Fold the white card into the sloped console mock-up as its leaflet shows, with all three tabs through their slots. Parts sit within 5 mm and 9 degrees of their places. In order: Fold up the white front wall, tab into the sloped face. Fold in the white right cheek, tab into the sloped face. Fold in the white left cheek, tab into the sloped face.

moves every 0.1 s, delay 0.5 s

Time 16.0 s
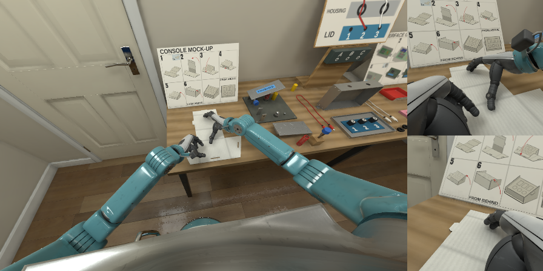C554 R503635360442582496486495599096t517463606i521629607m505632607e580595281 L498626325564576508514498401024t515480625i515426626m506456574e422605244 E490554

R497476503499500495500t496501501
R493467508500500491500t499501501m499496503
R489473513501500486500t501500500m502502499
R486483516502500482500
R486488518502501481500t502499500m502503498e472482528
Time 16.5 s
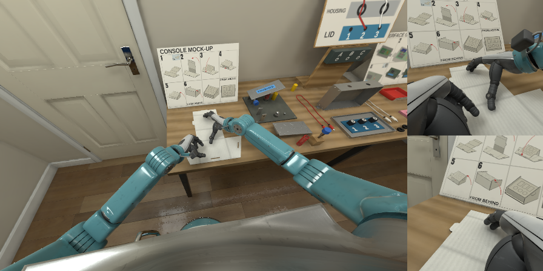C554 R503635360443582496485495599096t516463606i521629607m504632607e580595281 L498626325564576508514498401024t515480625i515426626m506456574e422605244 E490554

R486491517502501481500
R486493517502500481500
R486493517502500481500
R486493517502501481500
R489494513501501485500
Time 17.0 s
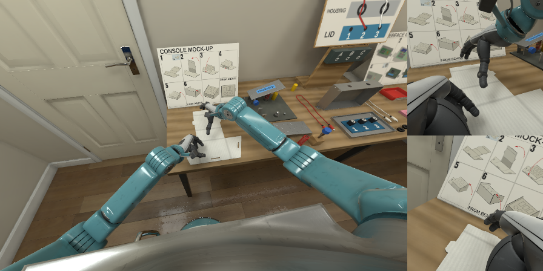C554 R499624366463593497485497599096t514464606i521629607m504629609e574591290 L498626325564576508514498401024t515480625i515426626m506456574e422605244 E490554

R494497506
hold
R501500500501500500500
hold
hold
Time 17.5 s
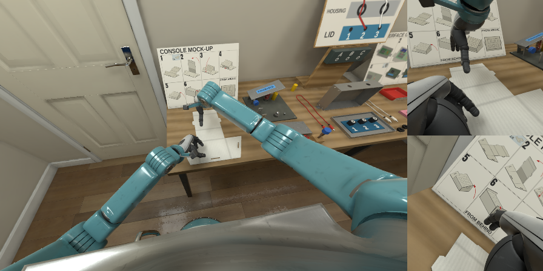C554 R493620375496600500485500599096t516463606i521629607m504630608e556580302 L498626325564576508514498401024t515480625i515426626m506456574e422605244 E490554

hold
Rt517512507i501503499m500502500
Rt547539510i502507496m500506501
Rt564572498i504508495m500516498
Rt548596475i504509493m500520493
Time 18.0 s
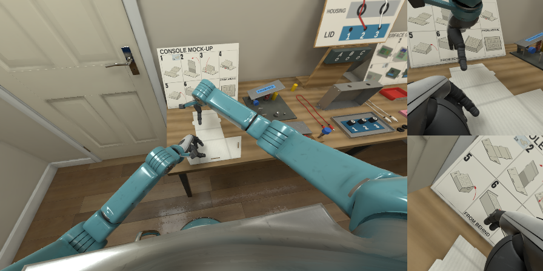C554 R493620376500600500486500599096t516463606i521629607m504630608e552578304 L498626325564576508514498401024t515480625i515426626m506456574e422605244 E490554

Rt504599460m500512496
Rt479571465i502504496
Rt473537483m500501500
Rt484512496i500493506m500498503
Rt494502502i498471515m500480513
Rt501497504i497451511m500454516
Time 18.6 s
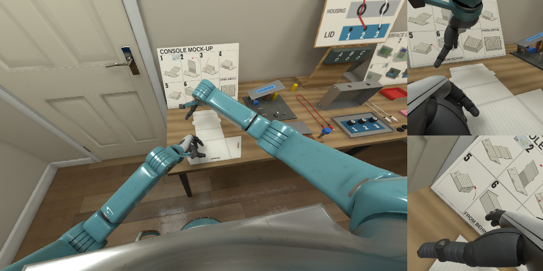C554 R493620376500600500486500599096t583531607i525639601m504647605e552578304 L498626325564576508514498401024t515480625i515426626m506456574e422605244 E490554

Rt503495505i497453501m501443505
Rt503496503i499468493m501456494
Rt502497502
Ri500495497
hold
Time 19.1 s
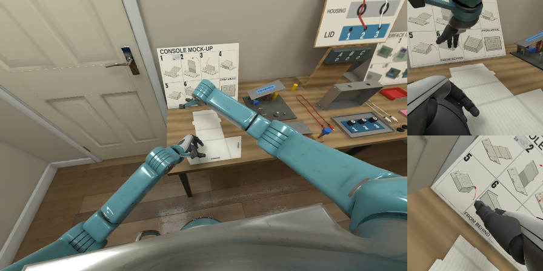C554 R493620376500600500486500599022t561601575i526631606m504646609e552578304 L498626325564576508514498401024t515480625i515426626m506456574e422605244 E490554

R500503503 L500502500
R498514516 L500508502
R495526529 L501515504
R495530529 L501517504
R497529520 L500514501
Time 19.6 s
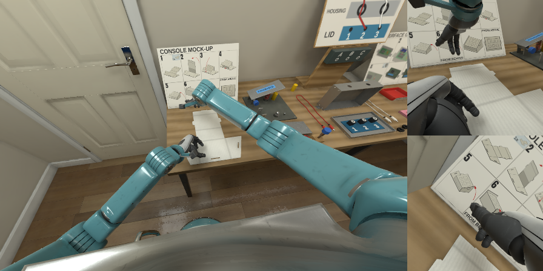C554 R493620376500600500486500599000t564596580i523581605m505585612e552578304 L498626325564576508514498401024t515480625i515426626m506456574e422605244 E490554

R499523510 L500510499
R500517503e489493501 L500509499
R501510496 L500510499
R503504490 Li499499500
R502492489
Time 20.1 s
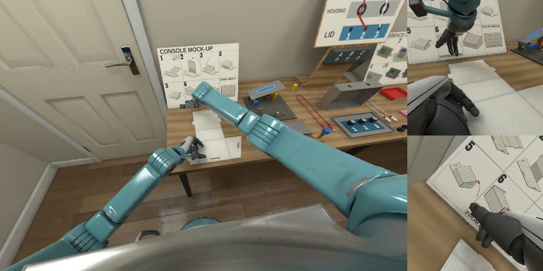C554 R492627383500600500486500599000t564596580i523580605m505585612e542573305 L498630326564576508514498401024t515480625i515426626m506456574e422606244 E490554

R502480493m499498499 Lt498500499i499498500
R501469492m499494498
R502463488499500500500m499492498 Lt497500499i498497500
R503462483m500490498 Lt497499500
R504465478m500488498 Li498496501
